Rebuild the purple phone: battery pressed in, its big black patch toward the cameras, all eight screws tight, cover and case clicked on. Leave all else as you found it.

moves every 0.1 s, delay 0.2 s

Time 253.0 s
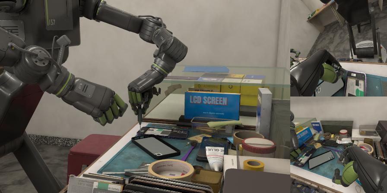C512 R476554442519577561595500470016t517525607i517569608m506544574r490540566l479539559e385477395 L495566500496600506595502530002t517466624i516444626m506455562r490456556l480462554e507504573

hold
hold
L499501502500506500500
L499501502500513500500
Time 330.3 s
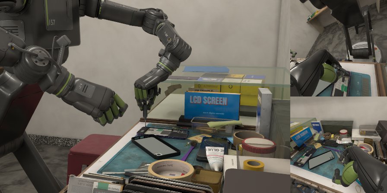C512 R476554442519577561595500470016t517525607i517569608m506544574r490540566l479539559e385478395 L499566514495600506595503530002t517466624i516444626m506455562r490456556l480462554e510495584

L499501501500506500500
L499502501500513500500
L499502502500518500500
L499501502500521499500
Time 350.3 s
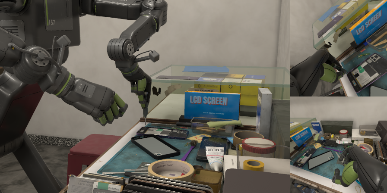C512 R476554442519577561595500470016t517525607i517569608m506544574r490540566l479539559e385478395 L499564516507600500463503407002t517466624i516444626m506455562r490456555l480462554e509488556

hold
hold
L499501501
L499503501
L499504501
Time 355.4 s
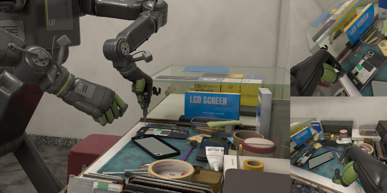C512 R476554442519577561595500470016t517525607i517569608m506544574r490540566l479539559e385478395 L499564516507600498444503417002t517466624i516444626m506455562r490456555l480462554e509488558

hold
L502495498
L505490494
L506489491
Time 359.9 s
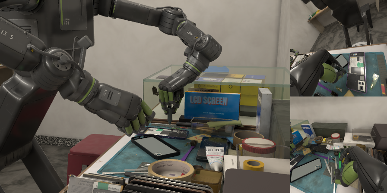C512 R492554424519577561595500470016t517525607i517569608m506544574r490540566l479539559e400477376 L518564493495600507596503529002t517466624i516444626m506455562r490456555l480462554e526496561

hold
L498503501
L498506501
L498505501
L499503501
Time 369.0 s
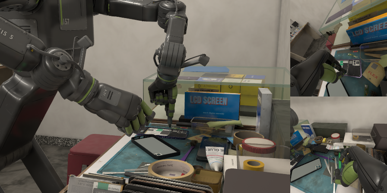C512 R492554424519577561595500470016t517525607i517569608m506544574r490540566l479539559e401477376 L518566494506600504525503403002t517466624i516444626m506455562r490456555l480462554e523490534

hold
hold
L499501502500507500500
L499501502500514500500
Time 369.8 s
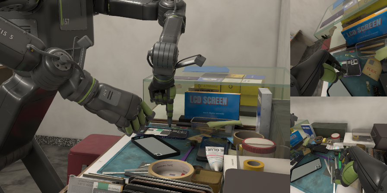C512 R492554424519577561595500470016t517525607i517569608m506544574r490540566l479539559e401477376 L518566495507600503504503400002t517466624i516444626m506455562r490456555l480462554e523489534

L499501501500510500500
hold
hold
hold
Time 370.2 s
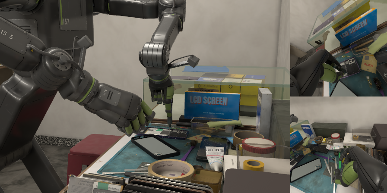C512 R492554424519577561595500470016t517525607i517569608m506544574r490540566l479539559e401477376 L518566495508600502485503401002t517466624i516444626m506455562r490456555l480462554e523487533

hold
hold
hold
hold
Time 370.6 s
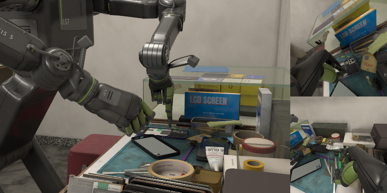C512 R492554424519577561595500470016t517525607i517569608m506544574r490540566l479539559e401477376 L518566495508600502485503401002t517466624i516444626m506455562r490456555l480462554e523487533

hold
hold
L499501501500501500500
L499501501500507500500
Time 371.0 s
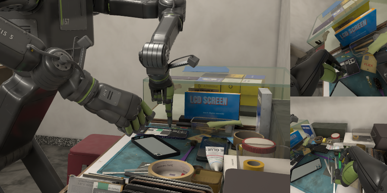C512 R492554424519577561595500470016t517525607i517569608m506544574r490540566l479539559e401477376 L518566495508600502485503401002t517466624i516444626m506455562r490456555l480462554e523487533

L499501502500514500500
L499501502500519500500
L500501502500521500500
L500501502500520500500
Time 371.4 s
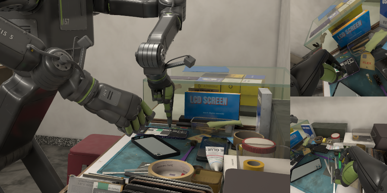C512 R492554424519577561595500470016t517525607i517569608m506544574r490540566l479539559e401477376 L518566495508600501471503404002t517466624i516444626m506455562r490456555l480462554e523486533

L499501501500517501500
L499501501500510501500
hold
hold
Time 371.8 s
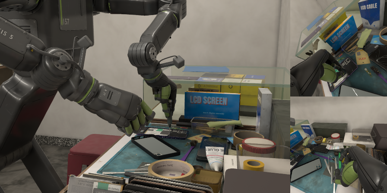C512 R492554424519577561595500470016t517525607i517569608m506544574r490540566l479539559e401477376 L518566495507600499447503415002t517466624i516444626m506455562r490456555l480462554e524483534

hold
hold
hold
hold
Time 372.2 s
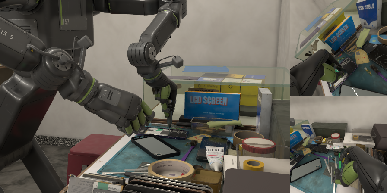C512 R492554424519577561595500470016t517525607i517569608m506544574r490540566l479539559e401477376 L518566495507600498446503416002t517466624i516444626m506455562r490456555l480462554e524482534

hold
hold
L500500502500506500500
L501500502500514500500
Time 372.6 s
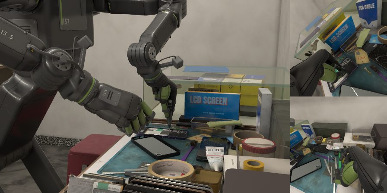C512 R492554424519577561595500470016t517525607i517569608m506544574r490540566l479539559e401477376 L518566495507600498446503416002t517466624i516444626m506455562r490456555l480462554e524482534

L501500502500519499500
L500500502500521500500
L500500502500520500500e503497508
L500500502500517500500e503504511
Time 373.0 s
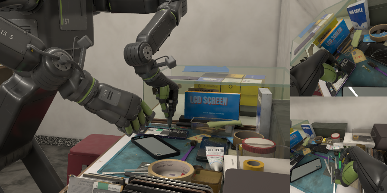C512 R492554424519577561595500470016t517525607i517569608m506544574r490540566l479539559e401477376 L519566495507600497427503431002t517466624i516444626m506455562r490456555l480462554e525479535

L499500502500510500500
hold
hold
L500500501
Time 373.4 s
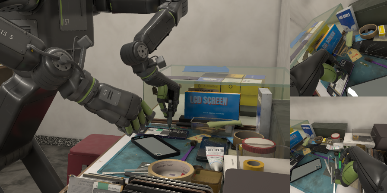C512 R492554424519577561595500470016t517525607i517569608m506544574r490540566l479539559e401478376 L518566495506600496417503444002t517466624i516444626m506455562r490456555l480462554e525480539

L500499501
L500498501
L500496501
L500493501
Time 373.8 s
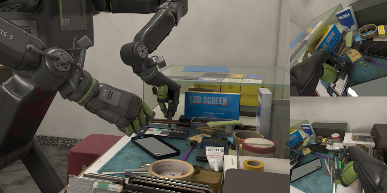C512 R492554424519577561595500470016t517525607i517569608m506544574r490540566l479539559e401478376 L519566495506600496417503444002t517466624i516444626m506455562r490456555l480462554e525480539

L499492501500498500500
L499495501500492500500
L499497501500484500500
L498499501500474500500
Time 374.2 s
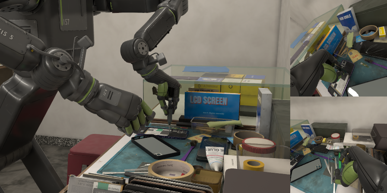C512 R492554424519577561595500470016t517525607i517569608m506544574r490540566l479539559e400478376 L519564495506600496420503440002t517466624i516444626m506455562r490456555l480462554e525479539

L498499500500465499500
L498499500500456500500
L498498500500449500500e496510491
L498498500500446500500
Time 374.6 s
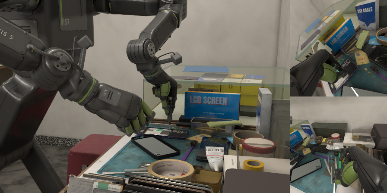C512 R492554424519577561595500470016t517525607i517569608m506544574r490540566l479539559e400478376 L518564495508600500459503409002t517466624i516444626m506455562r490456555l480462554e524485536

L499498499499445499500
L499499500499445500500
L500499500500446500500
L500500499500446500500e502509516
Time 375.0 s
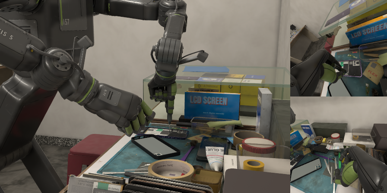C512 R492554424519577561595500470016t517525607i517569608m506544574r490540566l479539559e400478376 L518563494506600505539503408002t517466624i516444626m506455562r490456555l480462554e523490536

L500501499500446500500
L500501499499446499500
L500501500499447499500
L501500501500454500500
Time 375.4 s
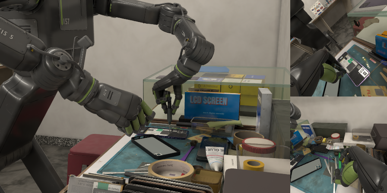C512 R492554424519577561595500470016t517525607i517569608m506544574r490540566l479539559e401477376 L518564493500600508593503464002t517466624i516444626m506455562r490456555l480462554e525494546

L501500501500462500500
L500500501499472500500e499507527
L500499501499481500500
L499499501500490500500
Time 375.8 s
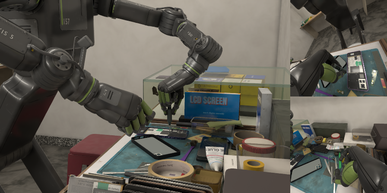C512 R492554424519577561595500470016t517525607i517569608m506544574r490540566l479539559e401477376 L518564493496600507598503518002t517466624i516444626m506455562r490456555l480462554e525496557

hold
hold
hold
hold
L500501502
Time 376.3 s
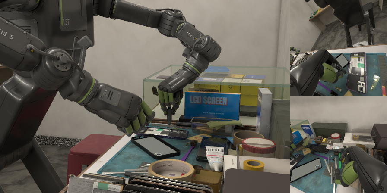C512 R492554424519577561595500470016t517525607i517569608m506544574r490540566l479539559e400478376 L518564493495600507595503530002t517466624i516444626m506455562r490456555l480462554e525497562

L500503502
L500504501
hold
L499501501
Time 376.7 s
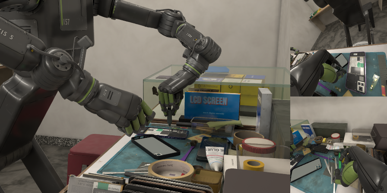C512 R492554424519577561595500470016t517525607i517569608m506544574r490540566l479539559e400478376 L518566493495600507595503530002t517466624i516444626m506455562r490456555l480462554e525498562

L499501501
L499501502
L500502502
hold
hold
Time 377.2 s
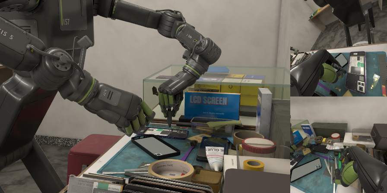C512 R492554424519577561595500470016t517525607i517569608m506544574r490540566l479539559e400478376 L518566493495600507595503530002t517466624i516444626m506455562r490456555l480462554e525498562

hold
L499502502500506500500
L499502502500513500500
L498502501500519500500
L498502501500521500500
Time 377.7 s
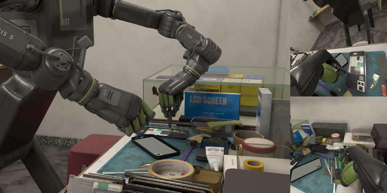C512 R492554424519577561595500470016t517525607i517569608m506544574r490540566l479539559e401478376 L518566493495600507597503525002t517466624i516444626m506455562r490456555l480462554e525498559

L499501502500522500500
L499501502500523500500
L499502502500523500500
L498502502500522500500
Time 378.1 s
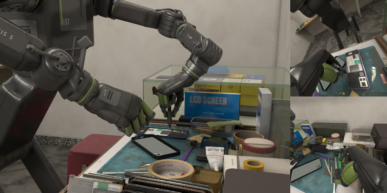C512 R492554424519577561595500470016t517525607i517569608m506544574r490540566l479539559e401478376 L518566493497600508600503498002t517466624i516444626m506455562r490456555l480462554e525498553

L499501502500522500500
L499501502500523500500
L499501502500523500500
L499501502500523500500
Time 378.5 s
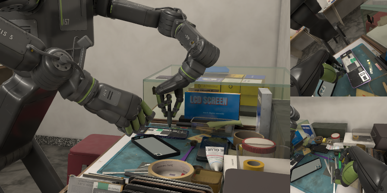C512 R492554424519577561595500470016t517525607i517569608m506544574r490540566l479539559e401478376 L518566493500600508594503466002t517466624i516444626m506455562r490456555l480462554e524497546

L499501502500523500500
L499501503500522500500
L499501502500520500500
L499501502500516500500
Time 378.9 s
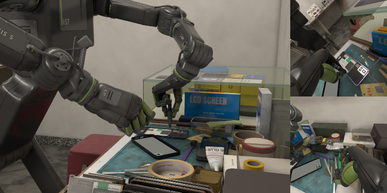C512 R492554424519577561595500470016t517525607i517569608m506544574r490540566l479539559e401478376 L518566494502600507575503434002t517466624i516444626m506455562r490456555l480462554e523495539

L499501502500510500500
hold
L499500501
hold
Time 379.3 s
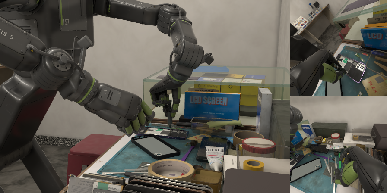C512 R492554424519577561595500470016t517525607i517569608m506544574r490540566l479539559e401478376 L518566494504600507561503421002t517466624i516444626m506455562r490456555l480462554e523494537

hold
hold
hold
hold
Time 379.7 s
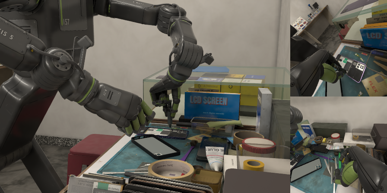C512 R492554424519577561595500470016t517525607i517569608m506544574r490540566l479539559e401478376 L518566494504600507561503421002t517466624i516444626m506455562r490456555l480462554e523494537

hold
hold
hold
L499499501
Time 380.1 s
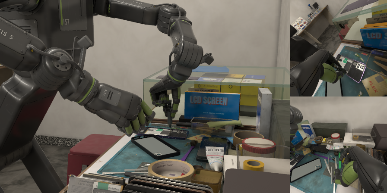C512 R492554424519577561595500470016t517525607i517569608m506544574r490540566l479539559e400478376 L518566494504600507561503421002t517466624i516444626m506455562r490456555l480462554e523494537

L499496501
L499494501
L499493501500499500500
L499494501500492500500
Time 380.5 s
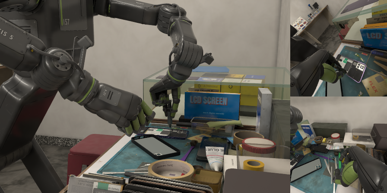C512 R492554424519577561595500470016t517525607i517569608m506544574r490540566l479539559e400478376 L518566494504600507561503421002t517466624i516444626m506455562r490456555l480462554e523494537

L500496501500484500500
L500498500500475500500
L500498500500467500500
L500499500499457500500
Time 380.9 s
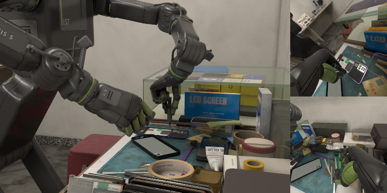C512 R492554424519577561595500470016t517525607i517569608m506544574r490540566l479539559e400478376 L518564494503600507570503429002t517466624i516444626m506455562r490456555l480462554e524494539

L501499500499450499500
L501500501500453500500
L500501501500461500500
L500501501499471500500
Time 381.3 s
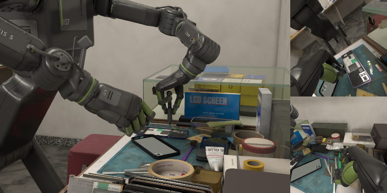C512 R492554424519577561595500470016t517525607i517569608m506544574r490540566l479539559e400478376 L518564493499600508598502482002t517466624i516444626m506455562r490456555l480462554e525496550

L499500500499480500500
L499500501500489500500
hold
L500499501
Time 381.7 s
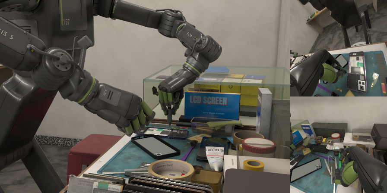C512 R492554424519577561595500470016t517525607i517569608m506544574r490540566l479539559e400478376 L518564493495600506596503529002t517466624i516444626m506455562r490456555l480462554e525498562

hold
hold
L500500501
L500502501
L499503502
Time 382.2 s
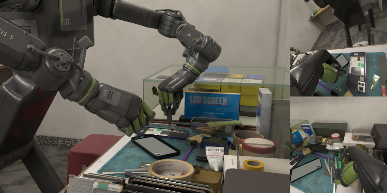C512 R492554424519577561595500470016t517525607i517569608m506544574r490540566l479539559e400478376 L518564493495600506595503530002t517466624i516444626m506455562r490456555l480462554e525498562

L499503502
hold
L500501501
L499501501
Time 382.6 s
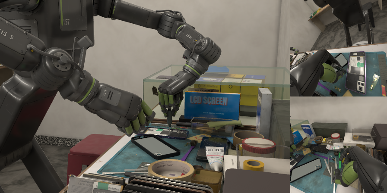C512 R492554424519577561595500470016t517525607i517569608m506544574r490540566l479539559e400478376 L518566493495600507595503530002t517466624i516444626m506455562r490456555l480462554e525499562

L499501501
hold
hold
hold
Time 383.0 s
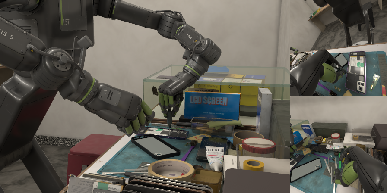C512 R492554424519577561595500470016t517525607i517569608m506544574r490540566l479539559e400478376 L518566493495600506595503530002t517466624i516444626m506455562r490456555l480462554e525499562

L499498501
L499496501
hold
hold
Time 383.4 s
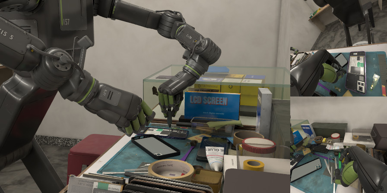C512 R492554424519577561595500470016t517525607i517569608m506544574r490540566l479539559e400478376 L518566493495600507595503530002t517466624i516444626m506455562r490456555l480462554e525499562

hold
L499501501
hold
L500501501
L500501501
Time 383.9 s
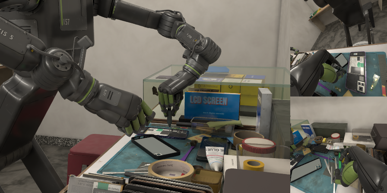C512 R492554424519577561595500470016t517525607i517569608m506544574r490540566l479539559e400478376 L518566493495600506595503530002t517466624i516444626m506455562r490456555l480462554e525499562

hold
hold
hold
hold
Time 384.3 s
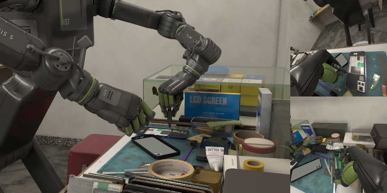C512 R492554424519577561595500470016t517525607i517569608m506544574r490540566l479539559e400478376 L518566493495600506595503530002t517466624i516444626m506455562r490456555l480462554e525499562

L499502502500506500500
L499502502500513500500
L498501502500518500500
L498501502500521500500
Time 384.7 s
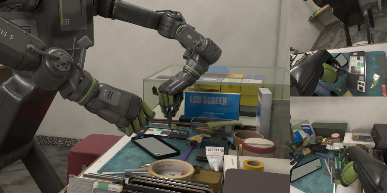C512 R492554424519577561595500470016t517525607i517569608m506544574r490540566l479539559e400478376 L518566493495600507597503524002t517466624i516444626m506455562r490456555l480462554e525499559

L498501502500523500500
L499501502500523500500
L499501502500523500500
L499501502500523500500
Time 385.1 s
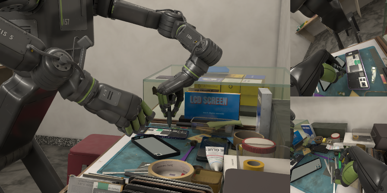C512 R492554424519577561595500470016t517525607i517569608m506544574r490540566l479539559e401478376 L518566493497600507600503494002t517466624i516444626m506455562r490456555l480462554e525498551

L499501502500523500500
L499501502500522500500
L499501502500522500500
L499501502500523500500
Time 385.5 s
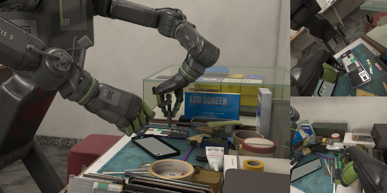C512 R492554424519577561595500470016t517525607i517569608m506544574r490540566l479539559e401478376 L518566493499600508594503466002t517466624i516444626m506455562r490456555l480462554e524497546

L499501502500523499500
L499501502500522499500
L499501502500520500500
L499501502500516500500
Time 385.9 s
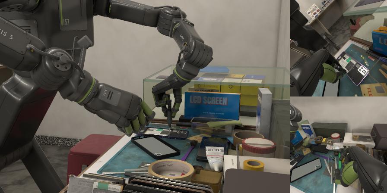C512 R492554424519577561595500470016t517525607i517569608m506544574r490540566l479539559e401478376 L518566494502600507578503437002t517466624i516444626m506455562r490456555l480462554e523496540

L499501502500510500500
hold
hold
hold
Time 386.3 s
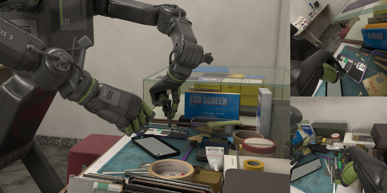C512 R492554424519577561595500470016t517525607i517569608m506544574r490540566l479539559e401478376 L518566494504600507561503421002t517466624i516444626m506455562r490456555l480462554e523495538

hold
hold
hold
hold
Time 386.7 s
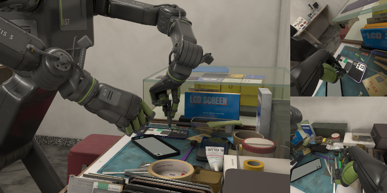C512 R492554424519577561595500470016t517525607i517569608m506544574r490540566l479539559e401478376 L518566494504600507561503421002t517466624i516444626m506455562r490456555l480462554e523495538

hold
hold
hold
hold
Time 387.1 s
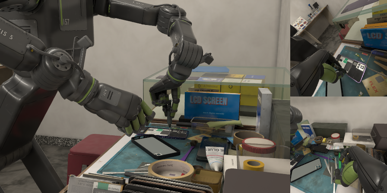C512 R492554424519577561595500470016t517525607i517569608m506544574r490540566l479539559e401478376 L518566494504600507561503421002t517466624i516444626m506455562r490456555l480462554e523495538

hold
L500501501500507500500
L500501501500513500500
L499501502500518500500
